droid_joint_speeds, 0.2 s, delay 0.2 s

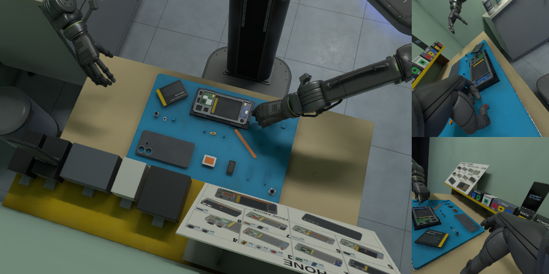R joints -19 71 22 112 112 -55 -17, 433 -321 143, 0 50 -87, 87 43 25, 81, tips 13 -10 103, 18 89 104, 3 90 105, -11 90 102, -24 88 86. L joints 98 57 -123 119 95 -29 -21, 417 134 32, 0 0 -100, -26 97 0, 7, tips 15 -25 91, 15 -53 91, 5 -37 63, -8 -34 55, -18 -33 50. Torso joints 766. Base. Camera 855 113 1068, -30 -12 -95, -28 96 -3

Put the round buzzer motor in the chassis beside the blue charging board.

[0.00, 0.00, 0.00, 0.00, 0.00, 0.00, 0.00, 0.00, 0.000, 0.000, 0.000, 0.000, 0.000, 0.000, 0.000, 0.000, 0.000, 0.000, 0.000, 0.000, 0.000, 0.000, 0.000, 0.00, 0.00, 0.00, 0.00, 0.00, 0.00, 0.00, 0.91, 0.000, 0.000, 0.000, 0.000, 0.000, 0.000, 0.000, 0.000, 0.000, 0.000, 0.000, 0.000, 0.000, 0.000, 0.000, 0.000, 0.000, 0.000, 0.00]
